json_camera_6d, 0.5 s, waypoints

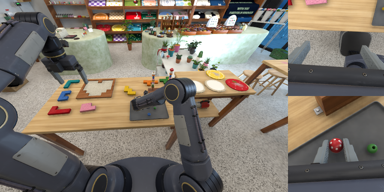R 23 58 820, 29 2 96, 91 30 -28, 30. L -345 -72 471, 0 69 72, 100 -1 1, 110. Camera 670, 0 -69 -73
{"right": {"position": [0.023, 0.058, 0.820], "rotation": [0.298, -0.952, -0.067, 0.909, 0.304, -0.284], "gripper": 0.030}, "left": {"position": [-0.345, -0.072, 0.471], "rotation": [-0.009, -0.724, 0.690, 1.000, -0.007, 0.006], "gripper": 0.110}}

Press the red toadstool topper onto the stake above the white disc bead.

{"right": {"position": [0.048, -0.117, 0.720], "rotation": [0.300, -0.952, -0.066, 0.909, 0.306, -0.283], "gripper": 0.020}, "left": {"position": [-0.345, -0.072, 0.471], "rotation": [-0.009, -0.725, 0.689, 1.000, -0.006, 0.007], "gripper": 0.110}}
